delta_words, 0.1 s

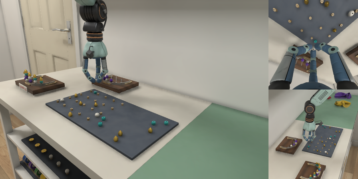R -143 228 723, 1 100 1, -86 0 52, 9, tips 0 -12 146, 11 6 146, -11 6 147. Base. Camera 303, 1 35 94, 100 -4 0

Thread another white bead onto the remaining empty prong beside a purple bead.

R right 35 up 15 away 38 ccw 6 close 9t500505497i494497497m507496496 B500500500
